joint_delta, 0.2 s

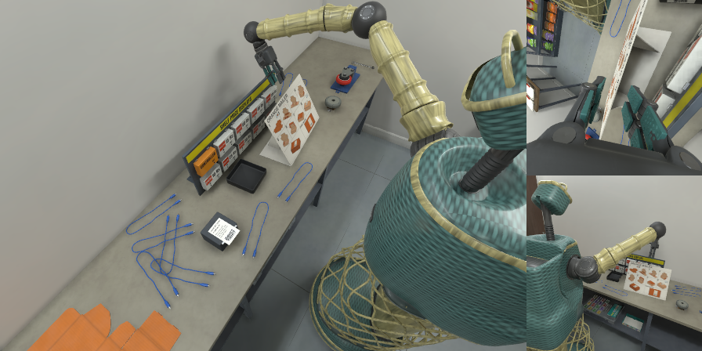R joints 127 42 28 66 -47 -103 -84, 759 -560 1149, -50 4 -86, 86 -5 -50, 40. Torso joints 710. Base. Camera 333 500 1912, 27 -53 -81, -91 -40 -4

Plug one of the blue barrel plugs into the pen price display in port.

R489496499497499514500500 B500500500
